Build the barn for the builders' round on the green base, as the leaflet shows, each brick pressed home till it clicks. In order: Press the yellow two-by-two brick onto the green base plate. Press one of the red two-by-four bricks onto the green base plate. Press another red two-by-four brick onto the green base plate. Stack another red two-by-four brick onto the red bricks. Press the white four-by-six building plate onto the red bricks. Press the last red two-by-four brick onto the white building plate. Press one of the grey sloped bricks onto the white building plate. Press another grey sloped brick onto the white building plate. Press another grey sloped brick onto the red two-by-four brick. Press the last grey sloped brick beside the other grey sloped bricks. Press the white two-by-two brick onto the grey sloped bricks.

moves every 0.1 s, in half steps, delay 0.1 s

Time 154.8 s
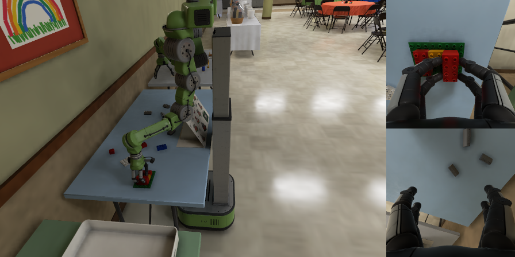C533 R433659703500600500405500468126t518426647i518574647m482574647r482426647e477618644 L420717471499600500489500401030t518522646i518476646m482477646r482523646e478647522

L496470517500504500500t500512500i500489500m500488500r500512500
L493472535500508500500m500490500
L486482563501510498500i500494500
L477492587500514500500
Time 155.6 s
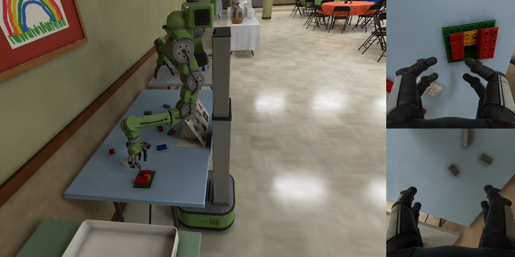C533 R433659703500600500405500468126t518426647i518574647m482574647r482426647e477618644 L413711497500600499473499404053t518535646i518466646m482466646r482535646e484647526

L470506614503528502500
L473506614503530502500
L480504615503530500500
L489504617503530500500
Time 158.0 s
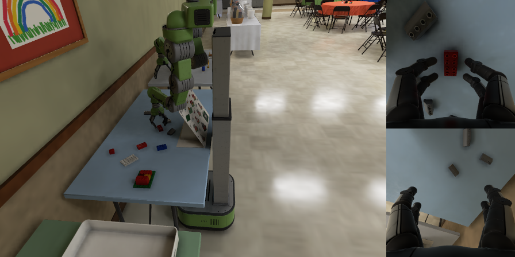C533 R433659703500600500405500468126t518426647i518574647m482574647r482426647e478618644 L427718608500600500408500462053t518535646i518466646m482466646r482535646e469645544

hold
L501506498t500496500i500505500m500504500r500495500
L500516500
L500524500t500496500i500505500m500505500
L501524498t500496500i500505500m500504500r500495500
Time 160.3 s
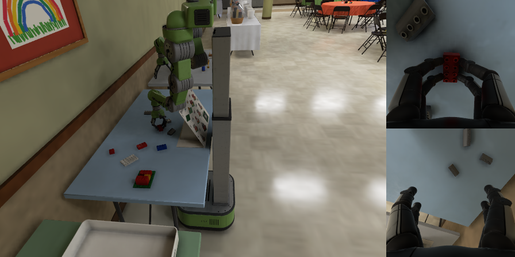C533 R433659703500600500405500468126t518426647i518574647m482574647r482426647e477618644 L426722608500600500408500461025t518521646i518480646m482479646r482521646e469645544

L473456435500482500500
L464460417500474500500
L461466408497468500500
L463470412497470500500
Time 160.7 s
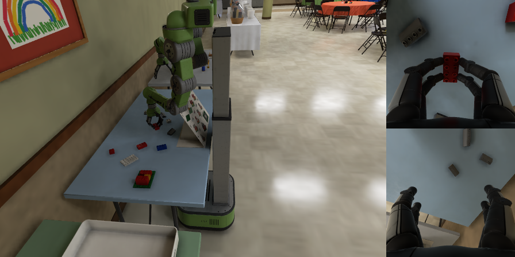C533 R433659703500600500405500468126t518426647i518574647m482574647r482426647e477618644 L420713595500600501414501450025t518521646i518480646m482479646r482521646e472646536

L467472425497476500500
L475472442498482499500
L482474458498488499500
L492484478499494502500
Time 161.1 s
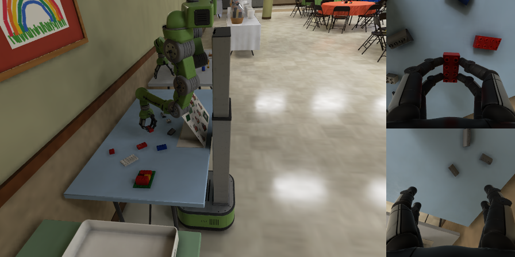C533 R433659703500600500405500468126t518426647i518574647m482574647r482426647e477618644 L413706579500600501425501434025t518521646i518480646m482479646r482521646e474646531

L498496493499498502500
hold
hold
L501498498 B500499500
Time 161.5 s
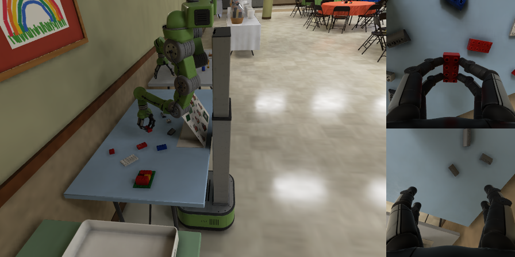C533 R433659703500600500405500468126t518426647i518574647m482574647r482426647e477618644 L412705576500600500426500432025t518521646i518480646m482479646r482521646e474646530

B498493500
B495482499
B491470499
B488460498
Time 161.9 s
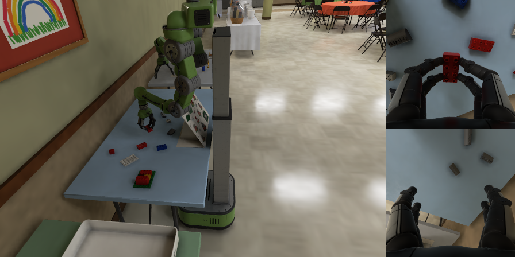C533 R434659705500600501405500468126t518426647i518574647m482574647r482426647e479618648 L413705579500600501426501432025t518521646i518480646m482479646r482521646e476646534

B486453498
L505498507 B486450498
B486452498
B488459498
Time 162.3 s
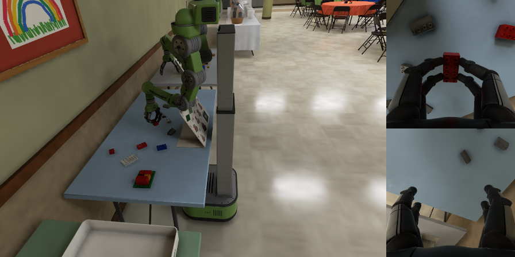C533 R443659726500600500405500468126t518426647i518574647m482574647r482426647e487618667 L422704599500600500426500433025t518521646i518480646m482479646r482521646e484646553

B491468498
B494479499
hold
hold
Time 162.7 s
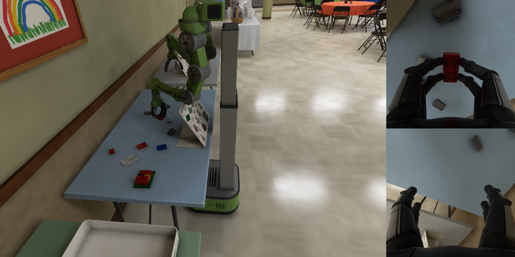C533 R450660741500600499405500469126t518426647i518574647m482574647r482426647e494618681 L428705614500600500426500433025t518521646i518480646m482479646r482521646e490646567

hold
hold
hold
hold
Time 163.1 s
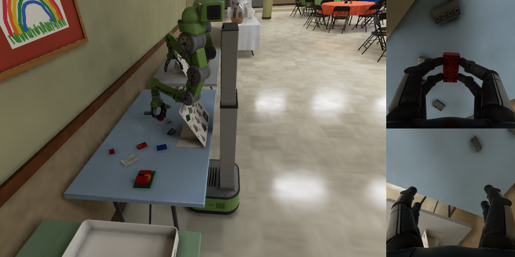C533 R449659739500600500405500469126t518426647i518574647m482574647r482426647e494618681 L427705613500600500426500433025t518521646i518480646m482479646r482521646e490646567

hold
hold
hold
hold
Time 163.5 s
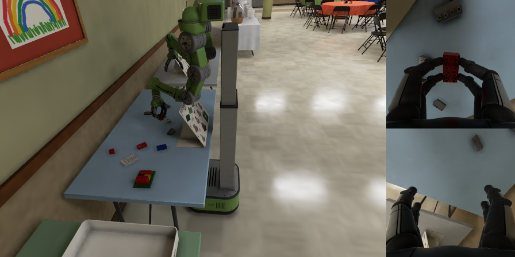C533 R450659741500600500405500469126t518426647i518574647m482574647r482426647e494618681 L428705614500600500426500433025t518521646i518480646m482479646r482521646e490646567

L500480487500498500500
L497464475500494500500
L492468450500492500500
L484480423500490500500
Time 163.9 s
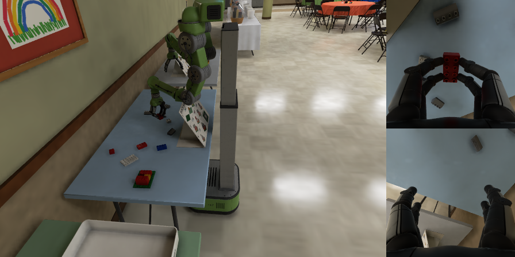C533 R450659740500600500405500469126t518426647i518574647m482574647r482426647e494618681 L427701611500600500427500432025t518521646i518480646m482479646r482521646e490645566

L481492403500486500500
L479500391500484500500
L479504388497484500500
L477504387497482500500
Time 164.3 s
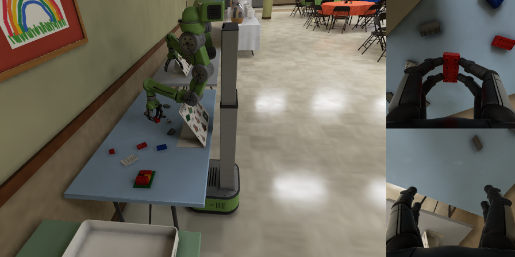C533 R450659741500600500405500469126t518426647i518574647m482574647r482426647e494618681 L423698592500600501434501425025t518521646i518480646m482479646r482521646e494645563

L479506388497480500500
L481506390497478500500
L483506387497478500500
L487506385497478500500
